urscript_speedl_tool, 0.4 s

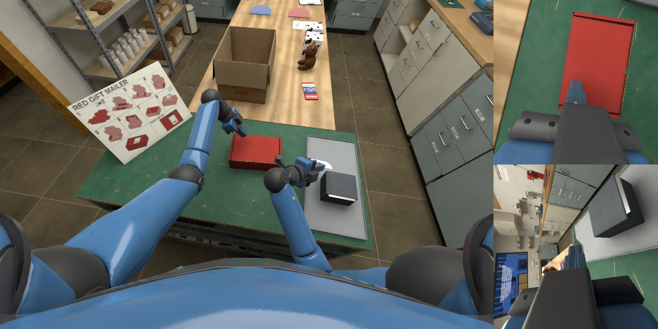R 263 588 357, 79 41 46, -12 83 -54, 0. L -16 652 569, 50 86 3, -10 9 -99, 0. Base. Head 0 58. Camera 769, 0 85 53, 100 0 0

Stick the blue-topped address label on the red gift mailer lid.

speedl(in_tool([-0.245, -0.028, -0.096, 0.27, -0.08, 0.22]), a=5) # right
rq_move(254) # right
speedl(in_tool([0.000, 0.000, 0.000, 0.00, 0.00, 0.00]), a=5) # left
rq_move(255) # left
set_base([0.000, 0.000, 0.000])
set_head([0.00, 0.00])
